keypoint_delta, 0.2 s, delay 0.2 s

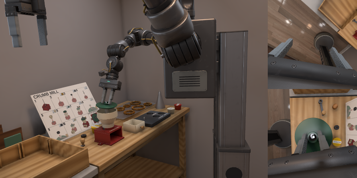R -165 322 1299, -26 90 -35, -91 -10 41, 30. L -276 -7 691, 0 100 0, 19 0 98, 110. Base. Camera 539, -1 20 98, 100 6 0

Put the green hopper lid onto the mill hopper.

R501511498468497516523502492 L500500500 B500500500
